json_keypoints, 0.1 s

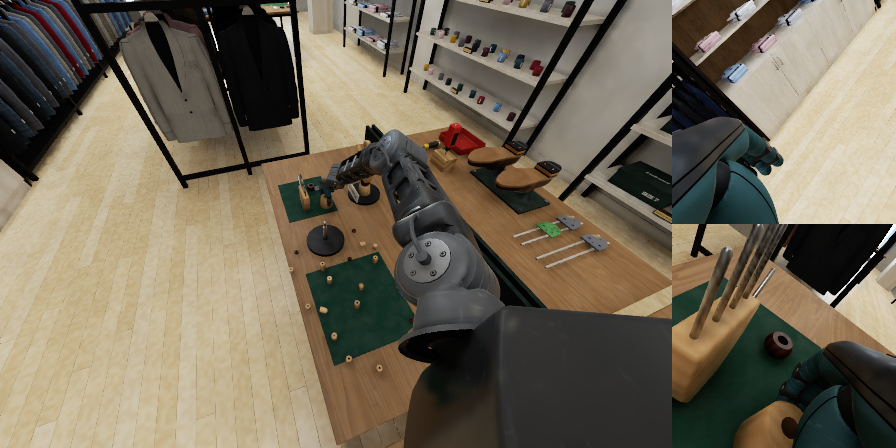R 279 -878 778, 0 0 -100, 42 -91 -1, 43, tips 15 17 124, 24 76 125, 6 75 125, -10 41 58. L 565 138 1242, 0 0 -100, -100 0 0, 96, tips 15 12 123, 21 -106 124, 4 -106 125, -13 -107 122. Base. Head -85 49. Camera 167 -78 1530, 6 -66 -75, -100 -9 0
{"right": {"points": [279.3, -878.9, 898.1, 265.5, -849.7, 778.3, 292.2, -906.9, 777.9], "thumb": [15.5, 17.1, 124.3], "index": [24.2, 75.6, 125.4], "middle": [6.0, 74.8, 125.3], "ring": [-10.0, 41.2, 57.8]}, "left": {"points": [565.4, 138.2, 1362.3, 507.4, 138.2, 1242.4, 623.4, 138.2, 1242.3], "thumb": [15.1, 12.0, 123.1], "index": [21.1, -105.7, 124.2], "middle": [4.0, -106.2, 125.3], "ring": [-12.5, -106.9, 121.5]}, "base": [0.0, 0.0, 0.000], "head": [-1.483, 0.851]}

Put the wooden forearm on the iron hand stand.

{"right": {"points": [273.8, -874.3, 917.1, 263.2, -851.8, 797.3, 283.7, -895.7, 797.0], "thumb": [17.5, 46.5, 116.4], "index": [22.6, 59.7, 122.3], "middle": [5.7, 59.7, 121.0], "ring": [-10.0, 42.2, 55.8]}, "base": [0.0, 0.1, 0.000]}
